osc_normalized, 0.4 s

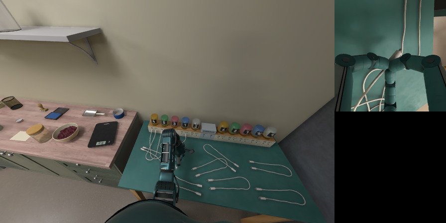R 370 -206 52, -39 21 -90, -20 93 30, 1, tips 0 -10 136, 5 3 134, -9 5 136. Base. Head -23 43. Camera 107 -32 801, 68 -28 -68, -39 -92 0

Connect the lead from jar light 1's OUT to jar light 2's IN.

[0.075, -0.108, 0.007, 0.093, -0.120, -0.417, 0.98, 0.000, 0.019, -0.010, -0.013, -0.007, -0.017, 0.013, -0.013, -0.016, 0.000, 0.000, 0.000, 0.000, 0.000]
